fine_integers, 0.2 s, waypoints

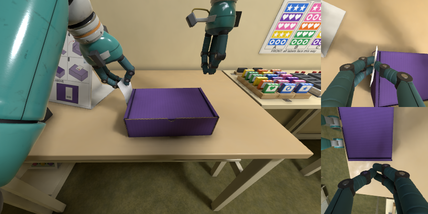R 534 -147 921, -16 0 -99, 99 3 -16, 0, tips 0 -4 144, 12 4 146, -12 4 146. L 529 115 881, 40 -18 -90, 2 -98 20, 0, tips 0 6 144, 12 -5 146, -12 -6 146. Base. Head 0 38. Camera 194 0 1043, 79 0 -62, 0 -100 0
53357,-14658,92110,-21027,-21677,1724,0,0,-386,14388,1152,436,14601,-1151,402,14608,52932,11495,88072,28844,833,6070,0,0,636,14410,1151,-455,14629,-1151,-579,14562,0,0,0,6,6624

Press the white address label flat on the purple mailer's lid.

53341,-14637,92112,-21026,-21678,1725,0,0,-353,14434,1151,388,14592,-1151,331,14648,52942,11487,88058,28854,828,6070,0,0,-1980,12649,1151,2031,13243,-1151,1437,13397,14,-12,1,3,6624
